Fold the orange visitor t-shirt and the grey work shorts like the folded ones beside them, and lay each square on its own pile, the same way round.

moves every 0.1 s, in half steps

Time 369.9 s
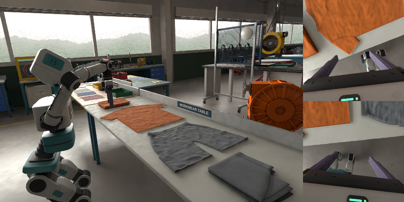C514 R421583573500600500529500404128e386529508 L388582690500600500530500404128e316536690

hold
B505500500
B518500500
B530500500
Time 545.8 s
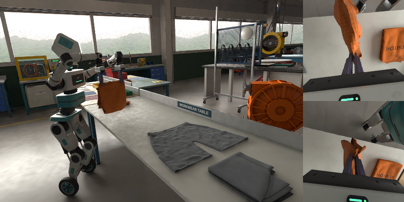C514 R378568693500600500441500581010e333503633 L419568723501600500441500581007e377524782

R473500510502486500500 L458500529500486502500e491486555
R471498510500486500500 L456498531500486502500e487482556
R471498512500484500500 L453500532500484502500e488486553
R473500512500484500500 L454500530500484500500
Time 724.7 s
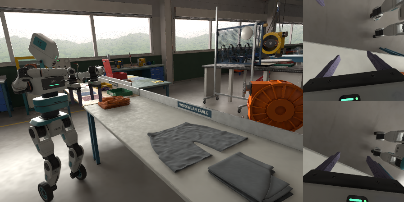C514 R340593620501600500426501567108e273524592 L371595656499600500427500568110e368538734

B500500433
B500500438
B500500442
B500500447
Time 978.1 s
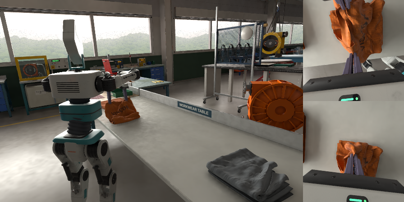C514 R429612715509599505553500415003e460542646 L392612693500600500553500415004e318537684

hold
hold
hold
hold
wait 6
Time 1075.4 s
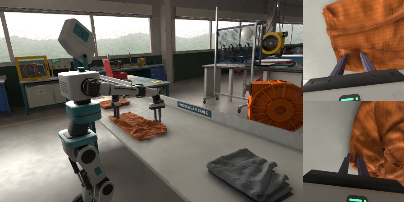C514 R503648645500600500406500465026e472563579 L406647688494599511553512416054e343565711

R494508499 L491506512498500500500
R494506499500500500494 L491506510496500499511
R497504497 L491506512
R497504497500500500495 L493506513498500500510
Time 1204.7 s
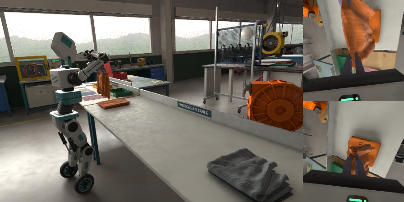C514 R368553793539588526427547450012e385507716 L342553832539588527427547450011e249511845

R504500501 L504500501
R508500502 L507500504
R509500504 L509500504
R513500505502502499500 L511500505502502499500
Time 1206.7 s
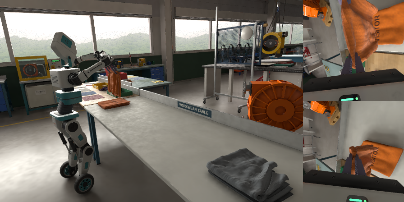C514 R399553808546583530431555454012e389514717 L373553847546583530431555454011e269514841

R539502526503500495500 L540500524505500495500
R541500526505500495500 L539500526505500495500
R542500524505500495500 L541502526503500495500e525504489
R541502526503500495500 L541504526503500495500
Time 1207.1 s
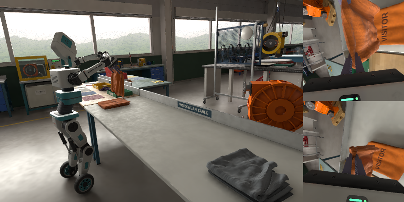C514 R408554814549581533433559455012e389516719 L382554852549581532433559455011e275516839

R541504526503500495500 L541502528503500495500
R541504526503500495500 L541504528503500495500
R541504526505500495500 L541504526505500495500
R539504526505502495500 L539504526505500495500
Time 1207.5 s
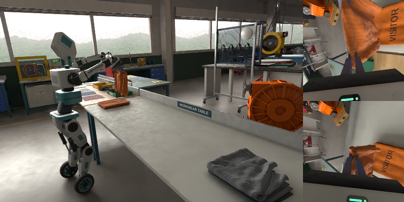C514 R417555820552578535435562457012e388518723 L391555858551579534435562457011e282519836

R538506523503502495500 L538504523503500495500
R534506522503500495500 L534506522503500495500
R532508522503500495500 L532508522505502495500
R530514519503500495500 L530514519505500495500
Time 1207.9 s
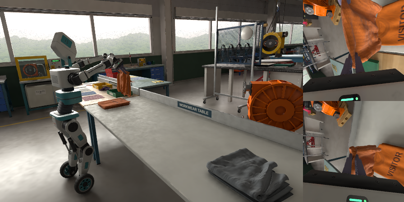C514 R424557825554576536437565458012e388520727 L398557863554576536436565458011e288522833

R529520517503500495500 L529518517503500495500
R523528516505500495500 L525530516503500495500
R518538512 L518538512503500495500e503516505
R504538501503500497500 L503538503503500497500
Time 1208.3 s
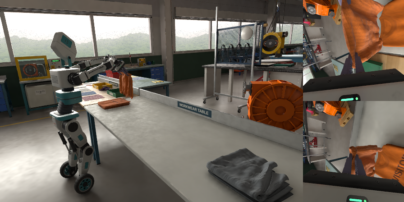C514 R429564828556574537438568459012e388524728 L403564866556573538439568459011e291526832

R490534491 L489534493
R475530484 L475530486
R468530480 L467530482
R468530480e508498481 L468530480
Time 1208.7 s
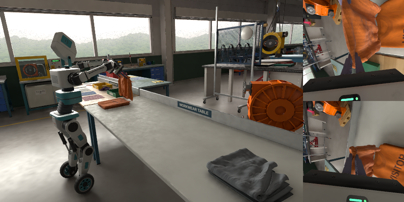C514 R423571824557573538439569460012e391527724 L398571863557573538439568460011e285527838

R472530481 L470530481500500500500
R475528482 L473526483
R475526484 L475524484502500499500
R479522485500502498500 L479524485
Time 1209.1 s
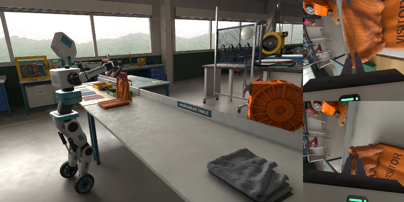C514 R418577821557573538439569460012e393527721 L392577859558572539440569460011e279528842

R480520487 L480522487e484496508
R482518488 L482518490
R484516488 L482514490
R486514491 L484514490
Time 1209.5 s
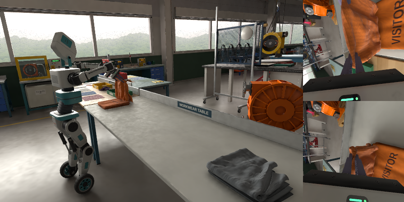C514 R414581818558572538440569460012e394528720 L388581856558572539440569460011e276528844

R487512493 L487512493
R491508494 L491508494
R493506494 L493506494
R495504497 L495504497
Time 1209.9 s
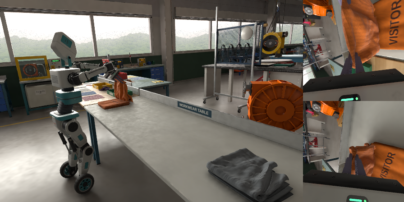C514 R412583817558572538440569460012e394528719 L386583855557572539440569460011e274528845

R497502497502500499500 L496504499
L498502500500500498500
hold
hold
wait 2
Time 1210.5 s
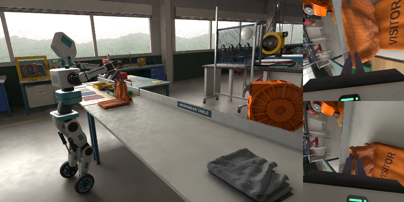C514 R411583817558572539440570461012e394529719 L386583855558572539440570460011e274528845

hold
hold
hold
hold
hold
hold
R500500500
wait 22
R498500500 L498500500
R497502497 L496502499
R495504497 L494504499
R495506495 L493506496
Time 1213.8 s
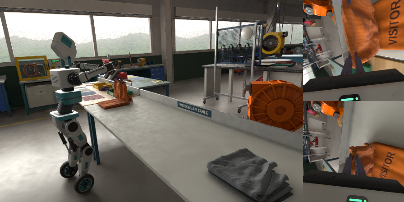C514 R411583816558572539440570461012e394529719 L385583855558572539440570460011e273528845

R491508494 L491508494
R489510493 L490510491
R488512491500500498500 L488512491
R484514488 L484514490
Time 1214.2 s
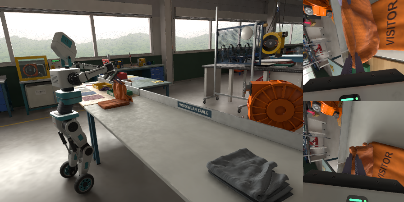C514 R409586815558571539440570461012e395529718 L383586853558572539440570460011e272529846

R482516488 L482516490502502499500
R480518487 L480518487
R479520485 L479520485
R477522482500500498500 L477522486
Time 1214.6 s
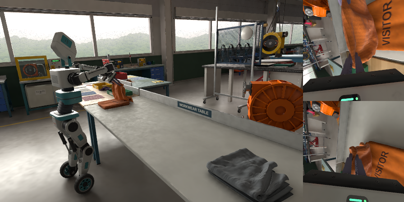C514 R404590812559571539441570461012e395531718 L379590850559571539441571461011e269530848

R475524482 L475524484500500498500
R473526483 L473526483e484504507
R471528483500502498500 L473526483
R472528481 L474526481
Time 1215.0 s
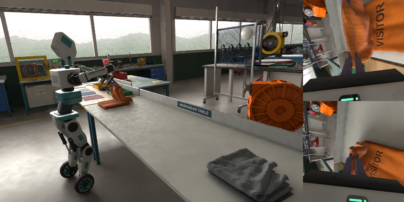C514 R398595808559570539441571461012e396533718 L373595847560570539441571461011e265532849

R472528481 L471528483502500500500
R474526481 L473528483502500499500
R474528481500500498500 L474528481
R474528481 L473528483500500498500
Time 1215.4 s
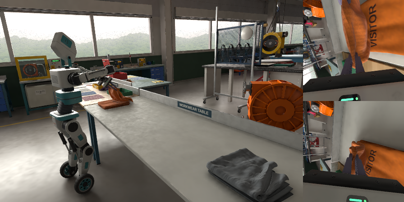C514 R392601804560570539442572461012e396536719 L367601842560570539442572462011e263535851

R474528481502500499500e495508513 L473528483502500499500
R474528481502502499500 L473530483502502499500
R474530481 L473530483
R473530483500500498500 L473528483500500498500
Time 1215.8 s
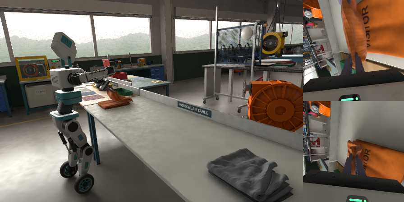C514 R386608800561569540442573463012e395538722 L361608839561568540442573463011e260539852

R473528483501500496500 L475528484503500497500
R474530481 L475530484
R475530482502502499500 L473530483e498518501
R474530481 L474530481500500498500e498516501
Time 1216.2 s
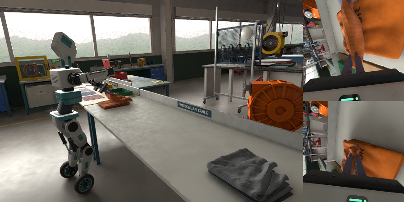C514 R381614796562567540444574463011e394543725 L355614835562567540444574464011e259543853

R473530483501500496500 L475530484502500499500
R475528484501500496500 L475530484503500497500
R475530482 L475530484
R475530482502500499500 L475530484501500496500
